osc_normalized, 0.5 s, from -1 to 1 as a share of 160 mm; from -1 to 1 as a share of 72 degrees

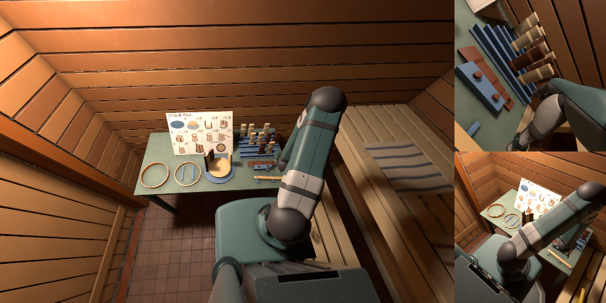R 441 -189 892, -1 -32 -95, 100 -5 0, 70, tips 15 -11 123, 16 104 124, 6 44 76. Base. Head -4 58. Camera 9 168 1744, 53 -4 -85, -7 -100 0

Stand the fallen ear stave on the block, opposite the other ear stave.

[0.030, -0.002, -0.042, 0.000, 0.000, 0.000, 0.01, 0.001, 0.118, 0.005, 0.001, -0.101, 0.008, 0.000, -0.005, -0.007, 0.000, 0.000, 0.000, 0.000, 0.000]
